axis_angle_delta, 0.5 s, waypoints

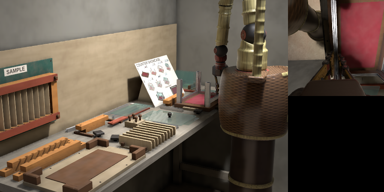R 273 -282 916, -1 0 -100, 99 -10 -1, 13. Base. Camera -363 2242 1556, 41 -88 -25, -91 -42 -1

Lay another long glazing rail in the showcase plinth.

position: 0.0 0.0 -1.8; rotation: 0.58 0.64 -0.51 0.3; gripper: 0.0
